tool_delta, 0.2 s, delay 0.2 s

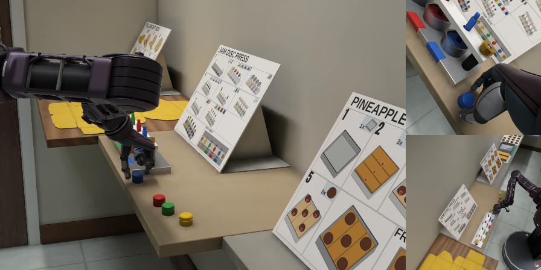R -146 439 1229, 0 100 -1, 79 0 62, 25, tips 12 13 105, 13 65 105, 6 37 62, -8 34 55, -18 33 50. Base. Camera 463, 0 27 96, 100 -1 0

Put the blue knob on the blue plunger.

R500500505500500500495t501505500i500496500m500500500r500500500l500500500 B500500500
